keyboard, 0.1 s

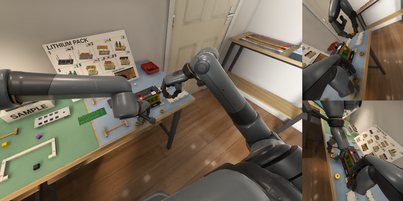R 89 403 417, -1 100 0, -96 -1 28, 13, tips 17 31 123, 25 61 124, 6 59 125, -14 43 56. L -35 476 336, -1 100 0, -30 0 -95, 34, tips 16 -22 124, 26 -71 125, 6 -72 125, -13 -40 67. Base. Camera 504, 0 73 69, 100 0 0

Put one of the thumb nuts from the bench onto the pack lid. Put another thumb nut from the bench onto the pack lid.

R> x13 L> f5
